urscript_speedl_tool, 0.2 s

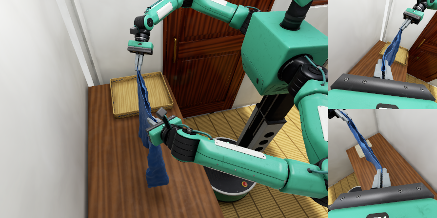R -118 554 751, -14 70 -70, -98 -1 18, 3. L -41 553 438, -50 42 76, 83 -1 55, 4. Base. Camera 1944, 1 75 67, 100 -1 0

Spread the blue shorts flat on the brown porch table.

speedl(in_tool([0.000, 0.000, 0.000, 0.00, 0.00, 0.00]), a=5) # right
rq_move(247) # right
speedl(in_tool([0.000, 0.000, 0.000, 0.00, 0.00, 0.00]), a=5) # left
rq_move(255) # left
set_base([0.000, 0.000, 0.00])
